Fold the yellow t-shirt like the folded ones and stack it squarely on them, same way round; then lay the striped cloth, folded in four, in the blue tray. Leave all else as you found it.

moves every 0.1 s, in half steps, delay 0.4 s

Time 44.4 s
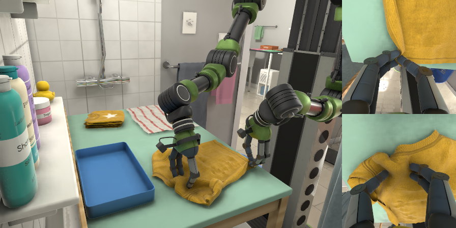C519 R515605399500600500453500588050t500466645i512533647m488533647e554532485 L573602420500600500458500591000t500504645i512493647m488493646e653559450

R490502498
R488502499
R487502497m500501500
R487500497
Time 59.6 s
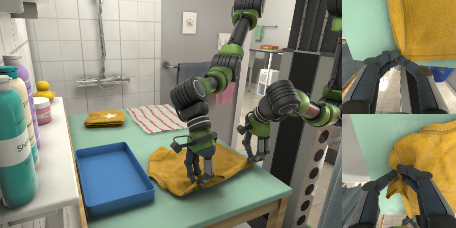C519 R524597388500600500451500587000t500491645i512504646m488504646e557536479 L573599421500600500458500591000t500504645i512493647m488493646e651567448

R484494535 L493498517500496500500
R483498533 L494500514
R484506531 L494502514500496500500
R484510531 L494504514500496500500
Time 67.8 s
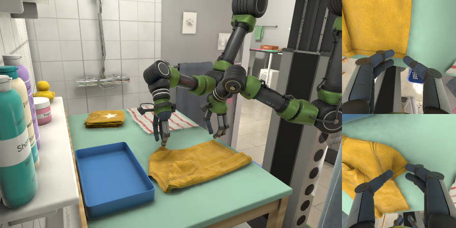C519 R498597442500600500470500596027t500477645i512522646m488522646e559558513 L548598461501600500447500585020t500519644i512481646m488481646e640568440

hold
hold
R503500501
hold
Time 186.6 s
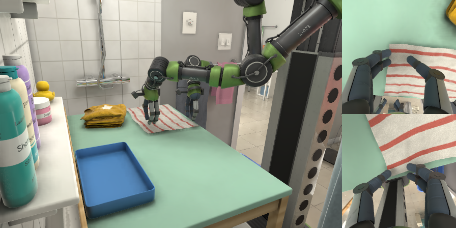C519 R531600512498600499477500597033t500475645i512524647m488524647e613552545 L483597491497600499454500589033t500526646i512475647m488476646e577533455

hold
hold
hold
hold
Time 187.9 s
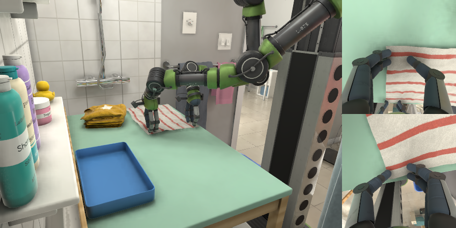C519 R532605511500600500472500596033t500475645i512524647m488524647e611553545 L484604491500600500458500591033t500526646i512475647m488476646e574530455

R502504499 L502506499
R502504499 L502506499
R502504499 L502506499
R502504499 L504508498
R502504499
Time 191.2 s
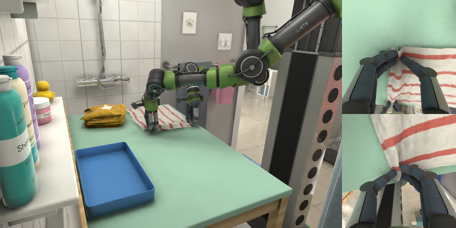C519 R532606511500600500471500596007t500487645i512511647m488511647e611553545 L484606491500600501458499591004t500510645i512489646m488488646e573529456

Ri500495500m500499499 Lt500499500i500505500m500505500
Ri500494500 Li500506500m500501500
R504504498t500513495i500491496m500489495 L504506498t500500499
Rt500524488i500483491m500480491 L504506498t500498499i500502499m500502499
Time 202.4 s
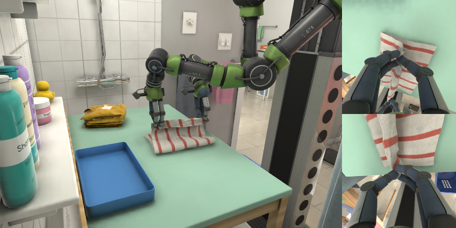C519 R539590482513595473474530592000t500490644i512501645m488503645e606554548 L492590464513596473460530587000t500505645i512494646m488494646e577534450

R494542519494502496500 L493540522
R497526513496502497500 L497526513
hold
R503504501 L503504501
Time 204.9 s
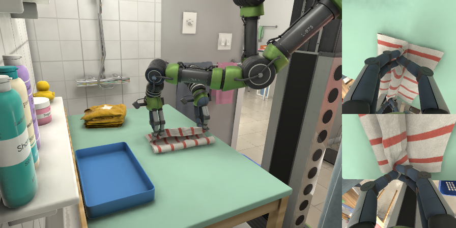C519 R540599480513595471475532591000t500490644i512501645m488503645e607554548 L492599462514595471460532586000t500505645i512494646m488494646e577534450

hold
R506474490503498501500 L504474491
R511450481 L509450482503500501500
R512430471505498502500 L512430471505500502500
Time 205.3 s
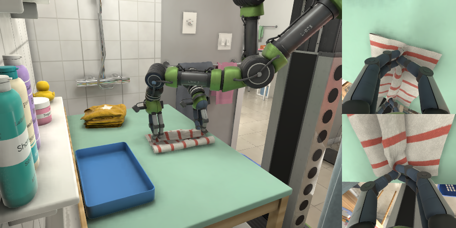C519 R539601481513595472475531592000t500490644i512501645m488503645e607554548 L492601463513595472460531586000t500505645i512494646m488494646e577534450

R517426467506498504500 L516424465506500504500
R519428461506498504500 L519426459506502504500
R520432461506498504500 L520430456505502502500
R521438458506498504500 L522436455505502502500
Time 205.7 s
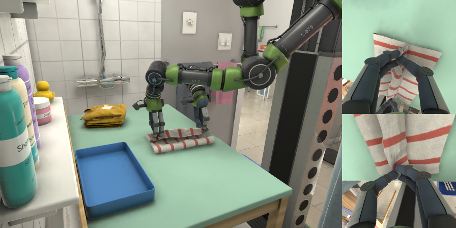C519 R540596479513595473474529592000t500490644i512501645m488503645e606554549 L492596462513595473459530586000t500505645i512494646m488494646e578535449

R522444455506498504500 L522442451505500502500
R527448448506498504500 L526448444506500504500
R530452440506498504500 L531450437506500504500
R534456431506496504500 L535454428506500504500
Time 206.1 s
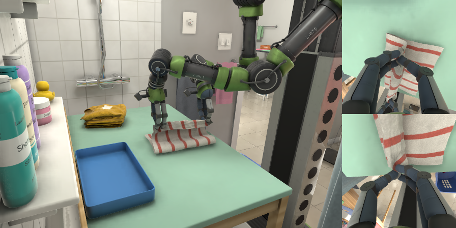C519 R542585473511597477473525593000t500490644i512501645m488503645e603554549 L495586456511597476460526588000t500505645i512494646m488494646e582538445

R537460427506496504500 L536458426508500503500
R535466435506496504500 L534466431508500503500
R528476450504496504500 L527474446
R514488475500498500500 L515488472499500498500
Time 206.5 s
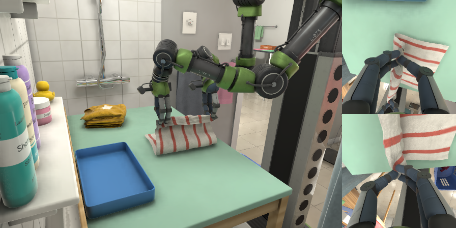C519 R546578465509598481471521593000t500490644i512501645m488502645e597555547 L499578447509598480459522589000t500505645i512494646m488494646e585540441

R503502501492500497500 L504500498491502496500
R493514526487502491500 L492514524487502493500
R484526544482502491500 L482526545485502492500
R479536556482502491500 L477536556482502491500
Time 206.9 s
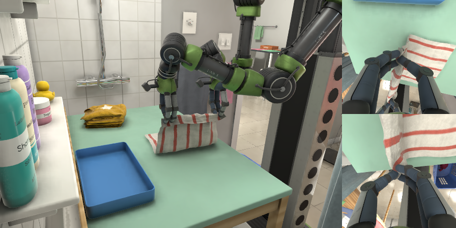C519 R550574456507598484469518593000t500490644i512501645m488502645e592555543 L503574438507598483459518589000t500505645i512494646m488494646e588542437

R477542561482502491500 L474542563482504491500
R477546561482504491500 L474544563482504491500
R478546558482504491500 L474544560483504493500
R480546553485504492500 L478544554483504493500
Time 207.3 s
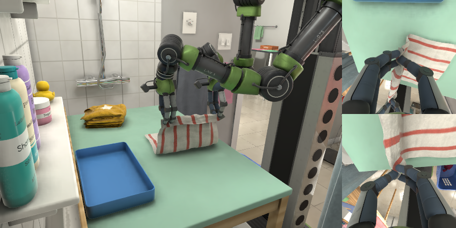C519 R548577461512596476471526592000t500490644i512501645m488502645e596555547 L501577443511596476461527588000t500505645i512494646m488494646e585540440

R482546549485502492500 L480544548486502494500
R482546545487502493500 L482544545486502494500
R484548544487502493500 L483546542487502493500
R485550541487502493500 L482548540487504491500
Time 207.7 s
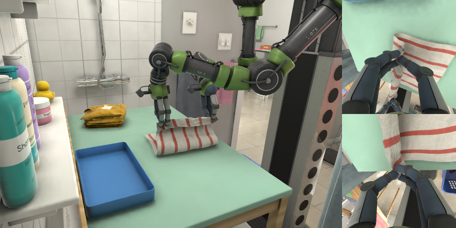C519 R545584470516593467474536589000t500490643i512501645m488502645e603554549 L497584452516593466464537586000t500505645i512494646m488494646e580536446

R486552539487502491500 L484550539487504491500
R487552536485504492500 L485550537486504494500
R488550533487504493500 L486550534487504496500
R492538524491502496500 L491536522491502496500e457440526
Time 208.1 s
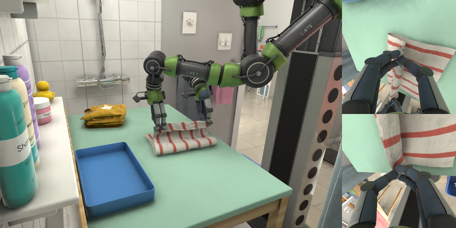C519 R542591476519590460477544587000t500490643i512501645m488502645e607554548 L494591458519589459467545583000t500505645i512494646m488494646e574531451

Le470458515
hold
hold
R504500500500500500500
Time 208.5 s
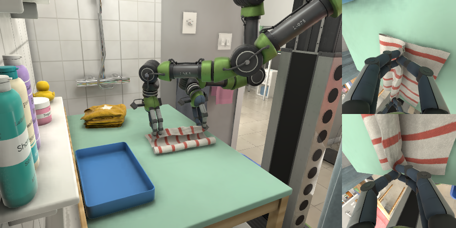C519 R539599481522585453481551584000t500490643i512501645m488502645e607554545 L491599464522585452471552580000t500505645i512494646m488494646e567523457

hold
Rt500526484i500480488m500478488 L502498499501500502500i500524487m500522488
R502500499506498504500t500518490i500489493m500488493 L502500499507500505500t500481487i500515491m500514492
R502502499515496508500t500501498i500507499m500506499 L502500499513498509500t500502497i500497498m500497498
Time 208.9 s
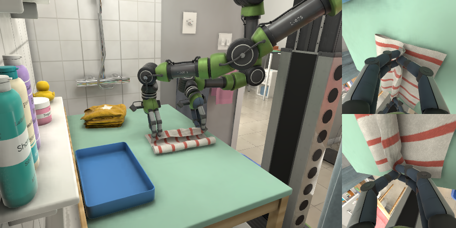C519 R539600482522585452481552583000t500490643i512501645m488502645e607553545 L491600464523585452471553580000t500505645i512494646m488494646e565520458

R502504499522496512500t500488502i500520501m500518501 L504502498520498512500t500517501i500485500m500485501
R503504501525496514500t500485503i500521502m500521502 L503502501525496514500t500520501i500482501m500482501
R501502502525496514500t500484503i500519502m500519502 L504502503525496514500t500519503i500483502m500483502
R500502504523496515500t500493501i500508501m500508501 L502502504525496514500t500508501i500492501m500492501
R498502505523494515500t500498500i500502500m500502500 L500502504525496514500i500498500m500498500
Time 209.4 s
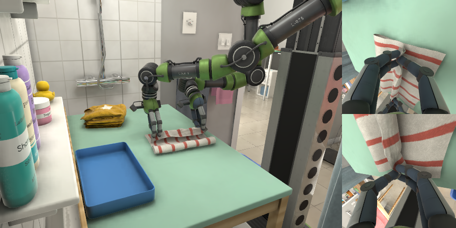C519 R539600482521587456479548585000t500490643i512504645m488505645e607553546 L491600464521587455469549582000t500506643i512493645m488493645e568524456

R499504507525496514500t500501500 L501502506525496514500t500499500m500501500
R499502507525494514500m500499500 L499502507525496514500
R499502507524496512500 L499502507524496512500
R497500508519496511500 L498502510521498510500
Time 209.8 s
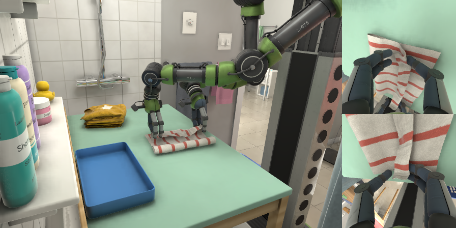C519 R539601483515594468474535590032t500475646i512524647m488524647e607553547 L491601465515594468465535587031t500525646i512477647m488476647e574531452

R496502511513498509500 L496502513
R494502514509500504500 L494502519509500504500
R494502519506500504500 L492502524506500504500
R491502522506500504500 L489500528506500504500
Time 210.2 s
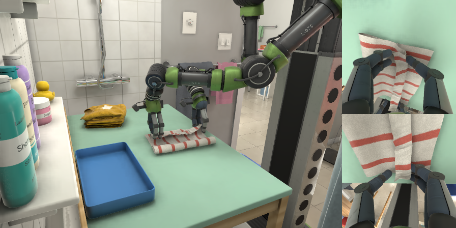C519 R538602484509598481469521593030t500476646i512523647m488523647e606553548 L490602467508598481461521590030t500524646i512477647m488477647e578535449

R492502524506500504500 L489500530506498504500
R491502527506500504500 L488500533506498504500
R489500528506500504500 L487500536506498504500
R489500530506500504500 L485502537506500504500
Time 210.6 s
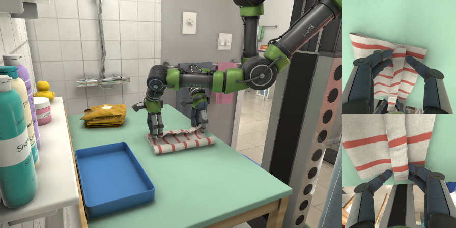C519 R537602487506599486468515594030t500476646i512523647m488523647e606553548 L489602470506599486460515590030t500524646i512477647m488477647e578534449

R487500531505500502500 L485502537506500504500
R486502534505500502500 L485500537506500504500
R486502534506500504500 L486500534506500504500
R487500536506500504500 L489500530506500504500
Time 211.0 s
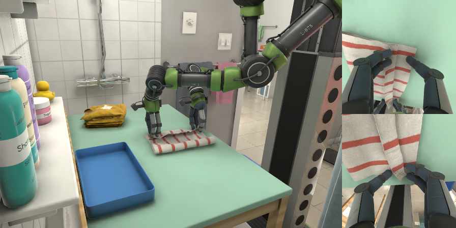C519 R535603491505599489468511594030t500476646i512523647m488523647e606553548 L487603475504599489459512591030t500524646i512477647m488477647e575532451

R487500536506500504500 L490500530506500504500
R487498536506500504500 L490498525506498504500
R484496535508500503500 L492496520506498504500
R483482538508506503500 L494482514506492504500
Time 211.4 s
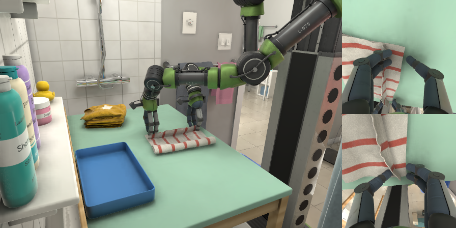C519 R533603497504600492468508594030t500476646i512523647m488523647e607553547 L484603481503600492459508591030t500524646i512477647m488477647e573529453

R481466539508512503500 L496464511506488504500
R480448539506516504500 L496446506506484504500
R477438539506518504500 L499436503506482504500
R476440537505522502500 L501440497504478503500
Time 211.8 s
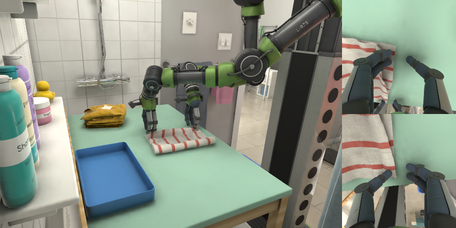C519 R530603502502600496468505595030t500476646i512523647m488523647e606553545 L482603485501600496458505591030t500524646i512477647m488477647e572528454

R475450531503526501500 L504448491503476501500
R475458526502528499500 L511460481500472500500
R472464521500530500500 L514464470500472500500
R471468517500530500500 L520468456501472502500
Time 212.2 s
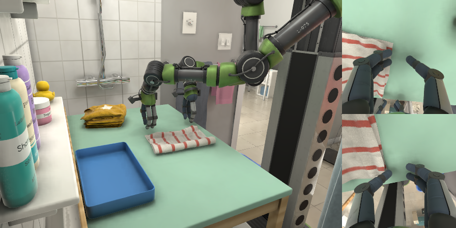C519 R527596509500600499476501597030t500476646i512523647m488523647e606554544 L481596486500600499451501587030t500524646i512477647m488477647e575531453

R467472514500530500500 L525470447501472502500
R462476510500530500500 L532474435500472500500
R461478506501530502500 L534478426500472500500
R461484502501530502500 L540484415500470500500
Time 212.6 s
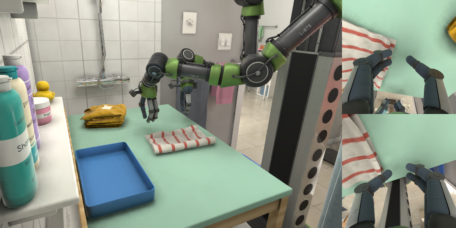C519 R522589513500600499491501600030t500476646i512523647m488523647e603554543 L482589483500600499439500579030t500524646i512477647m488477647e579535452

R461488498501528502500 L542490414500472500500
R471492497500520500500 L534494434500480500500
R485496497500512500500 L521496462
hold
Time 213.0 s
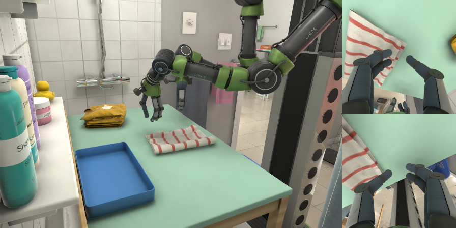C519 R516586515500600499507501600030t500476646i512523647m488523647e599555542 L486585473499600500428499569030t500524646i512477647m488477647e586540448

hold
L504498498
hold
hold
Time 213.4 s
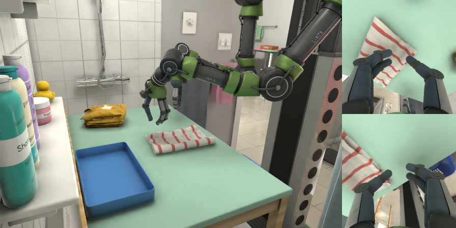C519 R512585514500600499517501598030t500476646i512523647m488523647e597555542 L491584464499600500421499561030t500524646i512477647m488477647e590543445

hold
R515498490500502500500 L538500501500498500500
R526500480500506500500 L575500502500496500500
R537500470500508500500 L605500503503494501500
R542500468500510500500 L614500503503492501500
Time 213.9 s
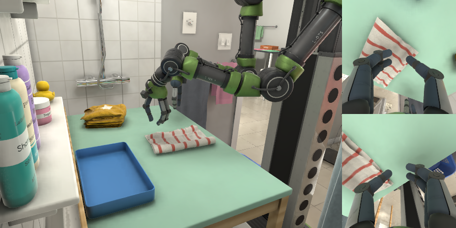C519 R512585514500600499518501598030t500476646i512523647m488523647e597555542 L491584463499600500421499561030t500524646i512477647m488477647e590543445

R542502468499510498500 L614502503
R538504469499510498500 L609504503502492499500
R535506471497510499500 L602506502502494499500
R533508472498510501500 L596506503502492499500
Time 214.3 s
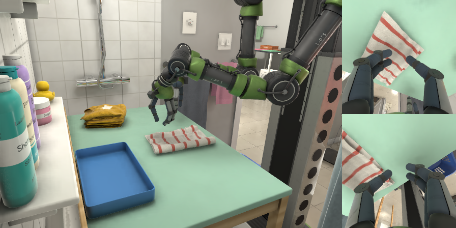C519 R515585511500600500521500598030t500476646i512523647m488523647e601554543 L501585464499600500419499559030t500524646i512477647m488477647e602549444

R534510474498510501500 L591506503503494501500
R532508475498512501500 L585506504503494501500
R532510475497510499500 L578508503503494501500
R528510477499510498500 L571510502502494499500
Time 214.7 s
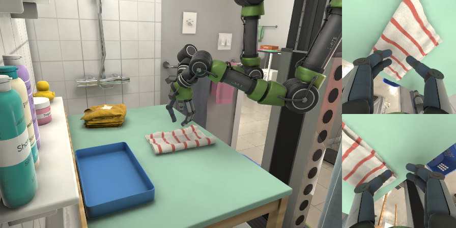C519 R521586507501600499526501597030t500476646i512523647m488523647e606554545 L518585464499600501417498556030t500524646i512477647m488477647e617553443

R527512477499510498500 L563512504502494499500
R525514478499510498500 L554512504502492499500
R523514479498510501500 L546512506503492501500
R522516482498510501500 L538512505503494501500
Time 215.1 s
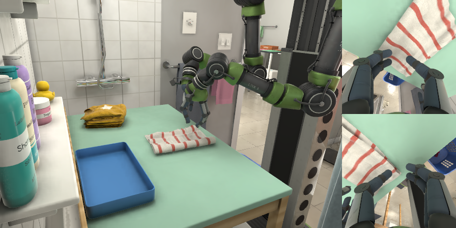C519 R525587503501600498531501595030t500476646i512523647m488523647e610553548 L531586465498600503415497553030t500524646i512477647m488477647e630555441

R520518483 L531516504503496501500
R519522484 L527522504
R517528485500502500500 L522530504
R516536487 L520538503
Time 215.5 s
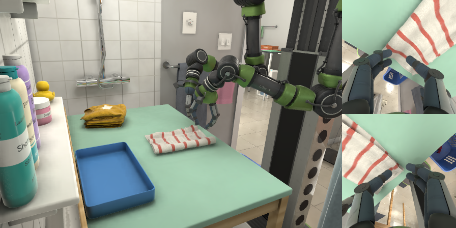C519 R529590499502600498537502593030t500476646i512523647m488523647e612552551 L539588465498600504413496550030t500524646i512477647m488477647e638555440

R514542488 L518546504
R514548488 L515552503
R512550489 L511556504
R511550490 L510556502
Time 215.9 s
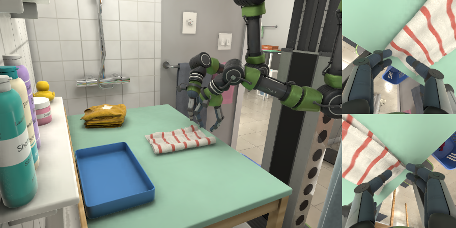C519 R531593497501600497539502592030t500476646i512523647m488523647e614551553 L543592466498600505413496549030t500524646i512477647m488477647e643555439

R506536495 L505542502
R505522497
hold
hold
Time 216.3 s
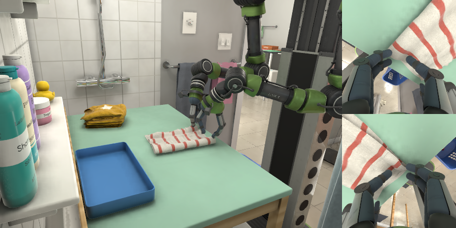C519 R533601495502600498539502592030t500476646i512523647m488523647e615551555 L545600466498600505413496549030t500524646i512477647m488477647e645554438

hold
hold
hold
R500500500 L502502499
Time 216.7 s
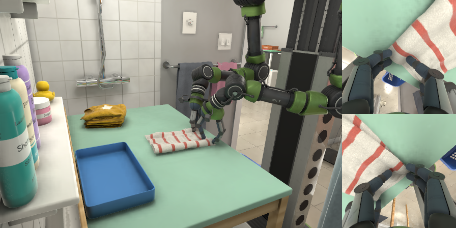C519 R534604494501600497539502592030t500476646i512523647m488523647e615551555 L545604467498600505413496549030t500524646i512477646m488477647e646554438

R500502500 L502504499
R500506500 L502506499
R502506499 L501506502
R502508499 L501508502
R502508499 L501508502
R503508501 L501508502
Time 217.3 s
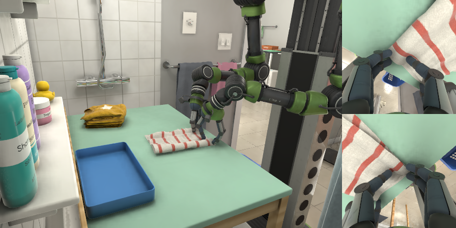C519 R534605494501600497539502592030t500476646i512523647m488523647e615551555 L545605466498600505413496549030t500524646i512477646m488477647e646554438

R503508501
Li500500501
R501506502 L502504499
hold
